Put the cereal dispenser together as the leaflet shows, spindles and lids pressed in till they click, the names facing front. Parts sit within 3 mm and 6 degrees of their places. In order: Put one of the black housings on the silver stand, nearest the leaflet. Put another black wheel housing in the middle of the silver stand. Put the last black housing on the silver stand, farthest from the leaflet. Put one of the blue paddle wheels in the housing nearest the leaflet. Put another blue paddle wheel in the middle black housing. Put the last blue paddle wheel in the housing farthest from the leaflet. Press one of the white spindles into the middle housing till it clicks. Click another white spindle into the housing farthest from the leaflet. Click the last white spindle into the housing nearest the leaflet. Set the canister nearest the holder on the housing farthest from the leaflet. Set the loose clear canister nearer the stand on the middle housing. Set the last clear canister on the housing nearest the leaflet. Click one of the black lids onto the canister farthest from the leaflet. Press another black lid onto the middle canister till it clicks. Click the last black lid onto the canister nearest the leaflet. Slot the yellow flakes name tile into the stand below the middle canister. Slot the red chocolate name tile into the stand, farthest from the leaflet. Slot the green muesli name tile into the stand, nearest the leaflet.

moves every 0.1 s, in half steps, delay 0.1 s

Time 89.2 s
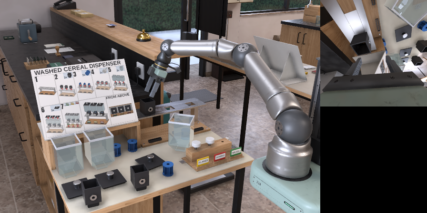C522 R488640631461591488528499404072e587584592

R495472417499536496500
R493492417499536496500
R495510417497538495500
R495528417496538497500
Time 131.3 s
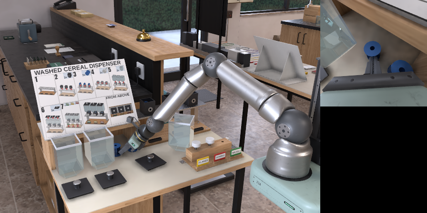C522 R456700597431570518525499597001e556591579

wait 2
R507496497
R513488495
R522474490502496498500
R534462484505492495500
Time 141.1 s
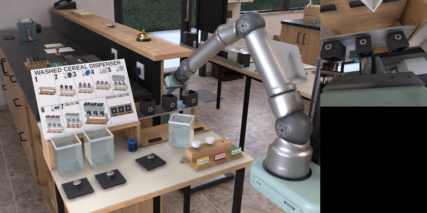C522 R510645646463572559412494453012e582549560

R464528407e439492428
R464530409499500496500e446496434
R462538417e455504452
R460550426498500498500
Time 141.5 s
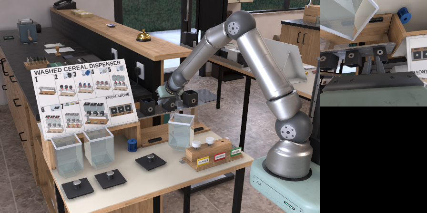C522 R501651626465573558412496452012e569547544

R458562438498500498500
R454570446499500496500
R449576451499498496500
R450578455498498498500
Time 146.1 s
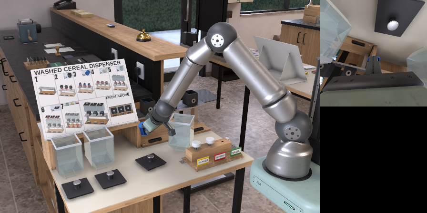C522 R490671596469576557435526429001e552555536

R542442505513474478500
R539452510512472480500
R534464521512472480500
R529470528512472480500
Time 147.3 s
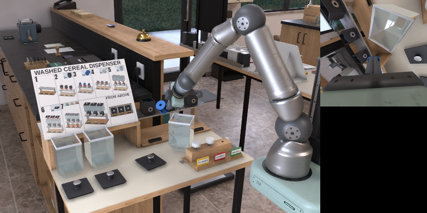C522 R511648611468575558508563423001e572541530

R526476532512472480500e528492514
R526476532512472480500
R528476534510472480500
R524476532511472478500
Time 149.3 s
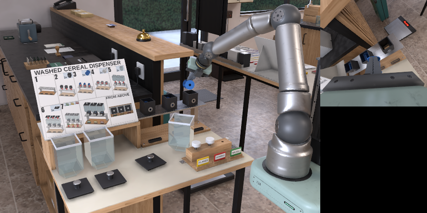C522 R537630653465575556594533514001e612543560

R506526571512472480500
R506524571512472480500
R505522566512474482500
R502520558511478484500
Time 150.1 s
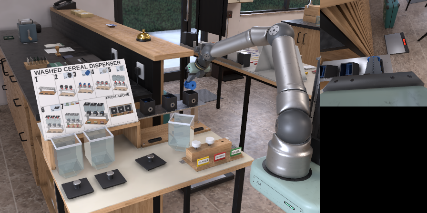C522 R539638677465576555588506546001e617562582

hold
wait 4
R498514500498500500500
R498526498498500498500
R498522502
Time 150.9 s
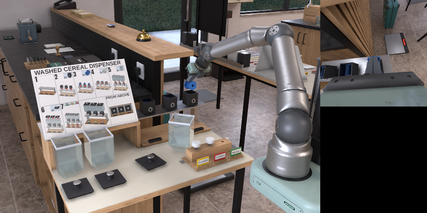C522 R539639677466576555588507546001e617563583

R495510503
R499508504502500502500
R502510500505500503500
R503510496509500504500
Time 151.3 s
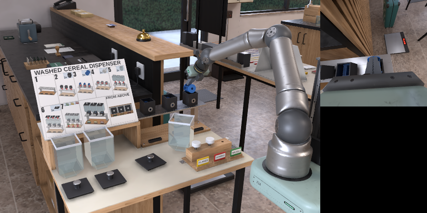C522 R538643678466576555588506546001e615564584

R501510496511500504500
R501514494511500506500
R497526493509500504500
R499522494509500504500
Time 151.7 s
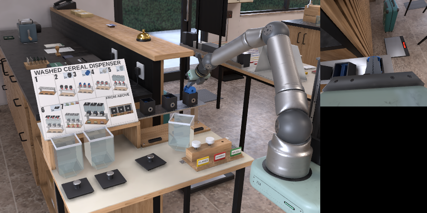C522 R539646677463570561588506547001e611560580

R505498497509500506500
R507484497507500506500
hold
hold
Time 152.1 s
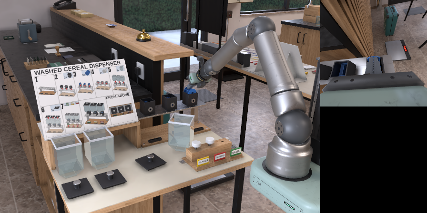C522 R539647676460565565588506548001e594555572

hold
hold
R500506500
R500512500
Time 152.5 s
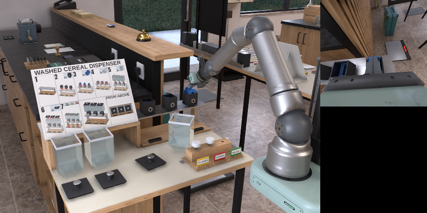C522 R540647676460565565588506547001e593555572

R498522500
R502528500
R502530500
R500530500
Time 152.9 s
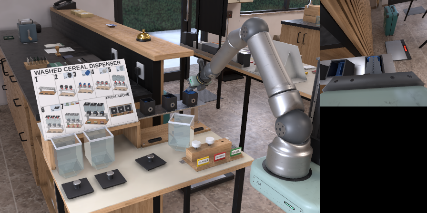C522 R540651676460565565588506547001e588557572

R500524500
R500514500
R502506500
R500502500500500500512
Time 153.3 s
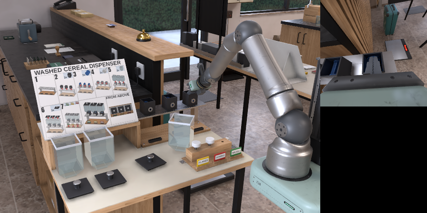C522 R540656676460565565588506547001e583559573

hold
hold
hold
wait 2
R500490498
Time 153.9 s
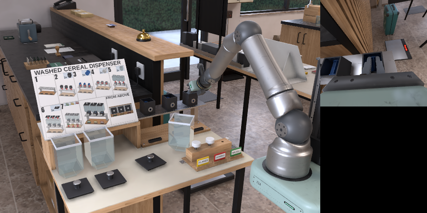C522 R540657676460565565588506547012e583559573

R501480494
R504464491
R506454489498500500500
R511460486496502499500
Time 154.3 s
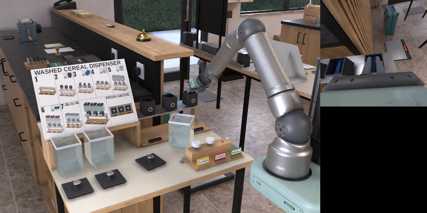C522 R540651675460565565588506547012e586556571

R511474484494502499500e578486508
R506482483492502500500e603498523
R515482479489504502500e617506526
R521494459482506500500e609510518
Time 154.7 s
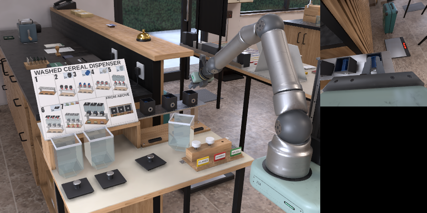C522 R542645671462568563589508545012e602553572

R523506446473508501540
R523520439467510501540
R525528436465512501531
R525528436463512501500e535506499
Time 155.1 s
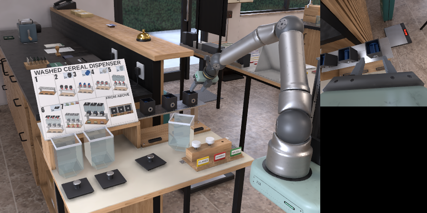C522 R548647659466579550592517536058e622555574

R523528439463512501500e519502498
R519528447463512501500e506500499
R516528454464512499500e497502504
R512528460465512499500e496508509
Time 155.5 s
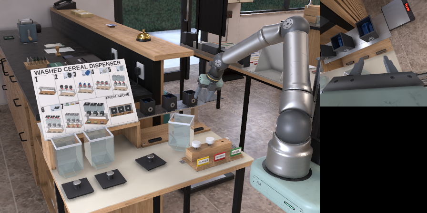C522 R553653647469590530595525521058e626555573

R512526464465512501500e501514515
R512524464465512501500e503518517
R511524466465512499500e504520519
R511524466465512499500e500520520
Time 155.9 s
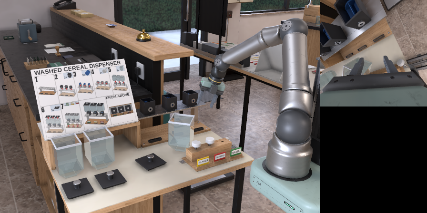C522 R556658639471595509596529505058e626557576

R511524466463512501500e502522521
R509522465465512501500e505526524
R509522465465512499500e504524521
R509520465465512499500e500524520
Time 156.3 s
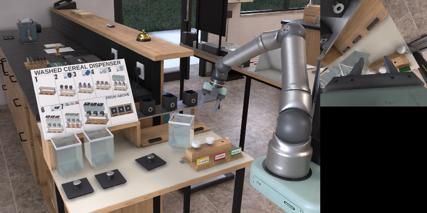C522 R558663631470594486595528488058e627562580

R509520465465512499500
R511520468465512499500
R511520468465512501500e502528521
R509520467465512501500e494524517
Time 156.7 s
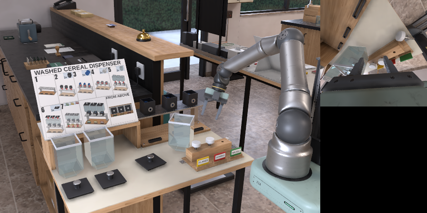C522 R560668623468588464593523472058e628568585

R509518467465512499500
R509518467465512499500
R509518467465512501500
R509518467465512501500
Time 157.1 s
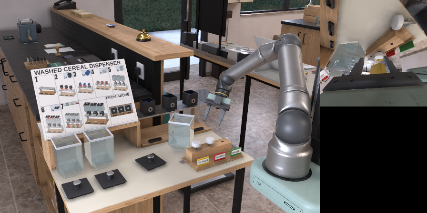C522 R562672616464576446590514459058e628574589

R508518469467512499500e497526516
R508514473471510500500e491518513
R504510478478508499500
R505508485484506499500
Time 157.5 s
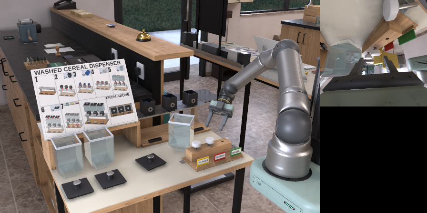C522 R563675610458562433586503450058e629580593

R504506491490504500500
hold
R500500500
hold
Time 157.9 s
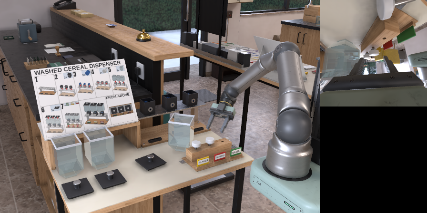C522 R564676608457557430585500447058e630583594

hold
hold
R495506493
R491512484
R483522472
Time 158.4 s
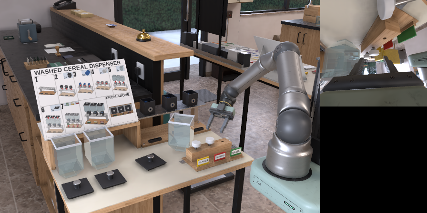C522 R564677608457557430585500447058e630583594

R477530463
R477532461
R480526467500500502500
R486518479
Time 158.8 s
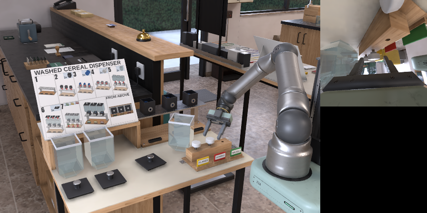C522 R559683600457557430585500447058e628584595

R492510488
R497504495
hold
hold
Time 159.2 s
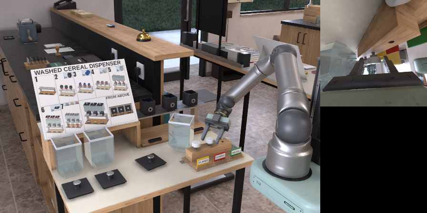C522 R557685597456557430585500447058e628586596

R500500500500500500460
R500500500500500500460
R500500500500500500460
R500500500500500500490
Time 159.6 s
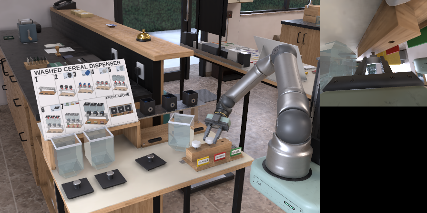C522 R557685597456557430585501447038e628586596

R500500500500500500490
R500500500500500500490
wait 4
R500492500
R500482500
R500470500
R500460500
R500448500
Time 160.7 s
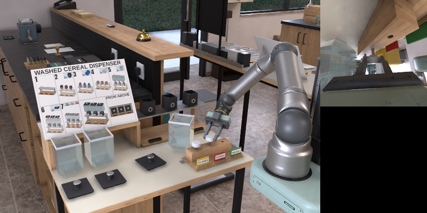C522 R557682597456557430585501447038e628583594

R500442500
R500438502504498501500
R495436505508496502500
R490432510514496503500
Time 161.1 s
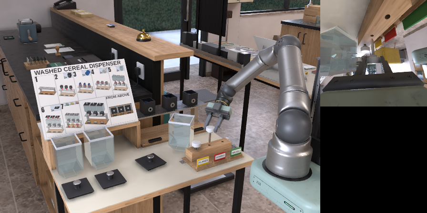C522 R557669597457558431585501448038e629574589

R484428517521494506500
R481422523527492508500
R478420526531492508500
R478420526533492509500
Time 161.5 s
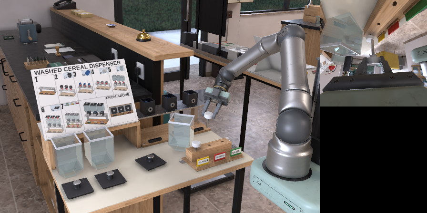C522 R554653601457566439587512453038e627562580

R478420526533492509500
R476420528533490507500
R476420528533492507500
R476418528533492509500
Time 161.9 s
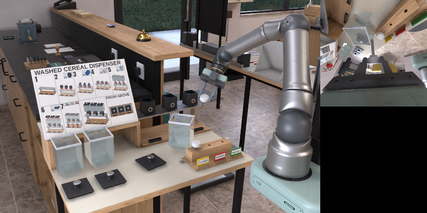C522 R549635607457578454589528464038e625551569

R476420528533492509500
R476436528533490509500
R476456528533490509500
R476490528533492509500
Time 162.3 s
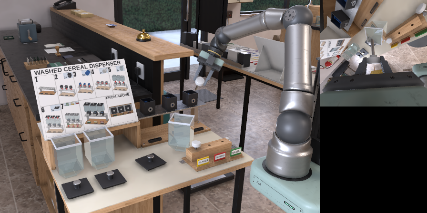C522 R544619613454585472589541479038e622544559

R476522528533492509500
R476552528533492509500
R476574528533492509500e508514520
R476582528535492509500e510520529
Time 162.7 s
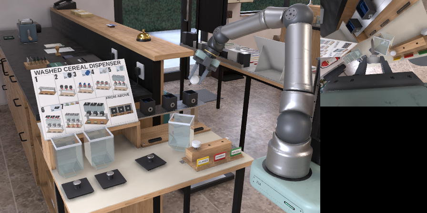C522 R539622619450586490587550496038e622543558

R476582528535492509500e509524535
R476580528533492507500e512532543
R476582528533492507500e514540550
R476580526535492509500e511544553
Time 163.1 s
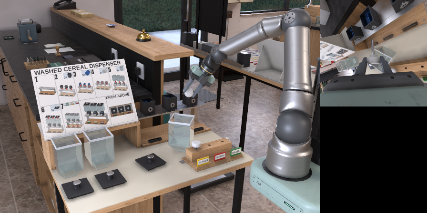C522 R533640625445583509583553516038e624549566

R476578526535492509500e502544551
R477572524531492508500e489540545
R480562518525494507500e477530534
R487546514520496504500
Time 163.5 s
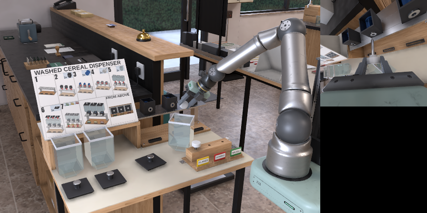C522 R528657631439575525578552534038e624558577

R493530507512498502500
R498514502506498501500
R500504500
hold
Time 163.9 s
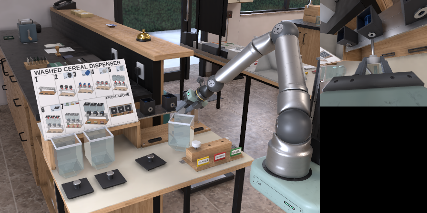C522 R526664633437571531576550541038e620561580

hold
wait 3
R499502504502502500500
R496502509
R493500515502502502500
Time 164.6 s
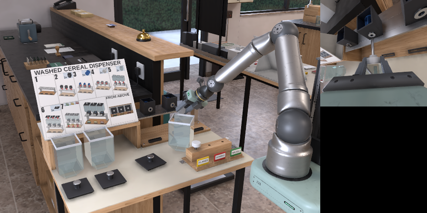C522 R526664634437571532576550541038e620561580

R489500522
R487500526
R485500525
R487500526
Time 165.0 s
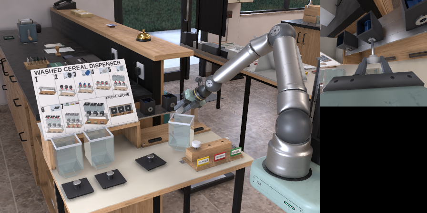C522 R523664638436570532576550541038e618563583

R487500526
R487500526
R487500526
R487500526
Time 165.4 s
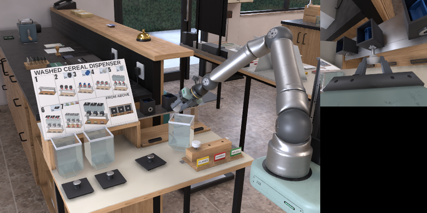C522 R520664644436570532576550541038e617567585

R487500524
R490500520
R493500515e498512508
R493500513e499508506
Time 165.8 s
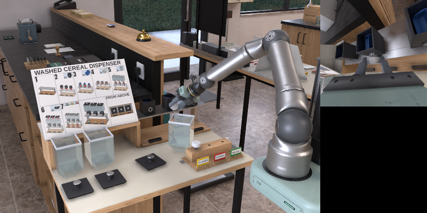C522 R518664648436570532576550541038e616570588

R494502511502502500500e495504503
hold
hold
R497502504
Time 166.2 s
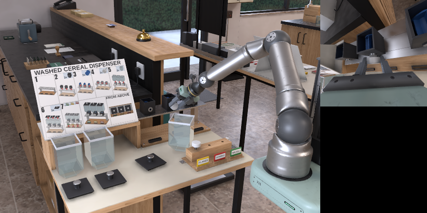C522 R518664648437571531576550541038e617571588

R502502498
R503502496
hold
hold
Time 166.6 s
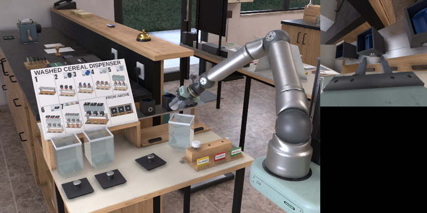C522 R518664648436570533576550541038e616570588

hold
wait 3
R500502498498500500516
hold
R500500500
